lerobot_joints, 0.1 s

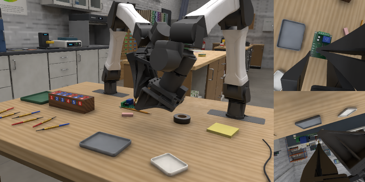R joints 58 22 95 17 134 39, 405 70 121, 87 7 -49, -4 100 8, 0. L joints 16 17 100 56 65 113, 402 87 96, 0 -45 -90, -100 -7 4, 49. Camera 961 411 293, -83 -51 -24, -53 85 2
{"right_j1.pos": 58.3, "right_j2.pos": 21.7, "right_j3.pos": 94.8, "right_j4.pos": 17.1, "right_j5.pos": 134.4, "right_j6.pos": 39.3, "right_grip.pos": 0, "left_j1.pos": 16.2, "left_j2.pos": 16.7, "left_j3.pos": 99.6, "left_j4.pos": 55.7, "left_j5.pos": 64.7, "left_j6.pos": 112.7, "left_grip.pos": 65}

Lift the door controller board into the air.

{"right_j1.pos": 58.3, "right_j2.pos": 21.7, "right_j3.pos": 94.8, "right_j4.pos": 17.1, "right_j5.pos": 134.4, "right_j6.pos": 39.7, "right_grip.pos": 0, "left_j1.pos": 16.2, "left_j2.pos": 16.5, "left_j3.pos": 99.6, "left_j4.pos": 55.7, "left_j5.pos": 64.7, "left_j6.pos": 112.8, "left_grip.pos": 52}
